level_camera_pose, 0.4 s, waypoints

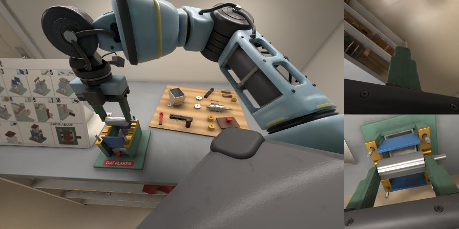R -170 244 244, 0 100 -1, 100 0 -5, 64. L -433 139 -141, 0 100 0, -89 0 -45, 0. Base. Head -42 44. Camera 386, 0 69 72, 100 0 0
R458561311500600499600500495064 L392535215500600500411500455000 B500500500 E500500

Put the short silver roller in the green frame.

R458566311500600499600500495054
